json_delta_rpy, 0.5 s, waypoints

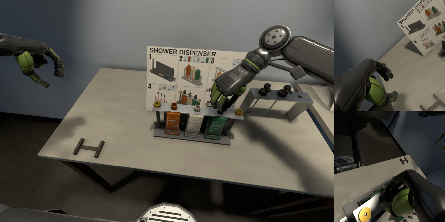R 457 -145 194, -1 -1 -100, -49 87 0, 23, tips 15 27 124, 21 65 126, 3 66 125, -12 59 122, -28 61 109. L 398 380 309, 0 -1 -100, -99 17 0, 33, tips 15 -23 125, 23 -71 125, 7 -71 125, -10 -40 66, -21 -39 59. Base. Head 7 50. Camera 99 11 570, 64 8 -77, 12 -99 0

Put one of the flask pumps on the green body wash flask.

{"right": {"position": {"x": -0.2, "y": -0.3, "z": -13.2}, "grip": 0.09, "thumb": {"thumb_x": 2.0, "thumb_y": 21.0, "thumb_z": -6.0}, "index": {"index_x": -1.0, "index_y": -14.4, "index_z": -4.2}, "middle": {"middle_x": 0.7, "middle_y": -8.7, "middle_z": -3.0}, "ring": {"ring_x": 0.0, "ring_y": -0.1, "ring_z": 0.0}, "little": {"little_x": 0.1, "little_y": 0.0, "little_z": 0.0}}, "left": {"position": {"x": 0.0, "y": 0.1, "z": -0.1}, "thumb": {"thumb_x": -0.1, "thumb_y": -0.1, "thumb_z": 0.0}, "ring": {"ring_x": -0.1, "ring_y": 0.1, "ring_z": -0.1}, "little": {"little_x": -0.3, "little_y": 0.0, "little_z": -0.6}}, "base": {"forward": -0.1, "left": 0.0, "turn_left": 0.0}}
